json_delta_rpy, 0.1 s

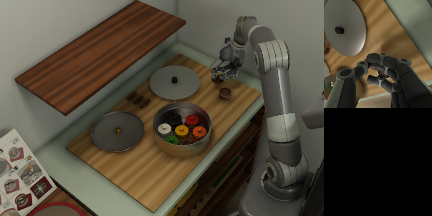R 485 -410 102, 26 19 -95, -74 -58 -32, 9, tips 0 -31 181, 30 -17 152, 0 2 170, -30 -16 152. Base. Camera 4 872 1321, 37 -58 -73, -86 -50 -4

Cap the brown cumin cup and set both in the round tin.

{"arm": {"position": {"x": -12.8, "y": 6.0, "z": 2.0}, "rotation": {"roll": -0.3, "pitch": 0.3, "yaw": 3.9}, "grip": 0.00}}
